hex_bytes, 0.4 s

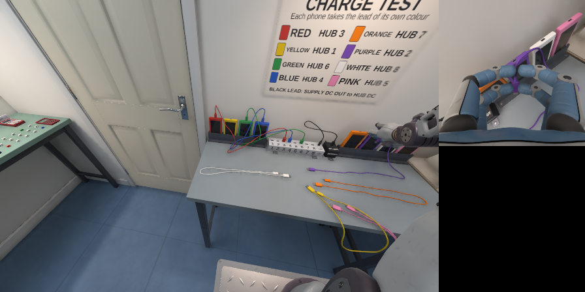R 715 400 511, 46 55 69, 71 24 -66, 3, tips 18 -1 129, 18 18 129, -18 18 131, -18 -5 132. Base. Head 9 42. Camera 1415, 0 67 74, 100 0 0

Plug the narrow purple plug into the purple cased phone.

46D8958534FA474B24FFF8008797A880074279B80074D7838008A8765800800800800800
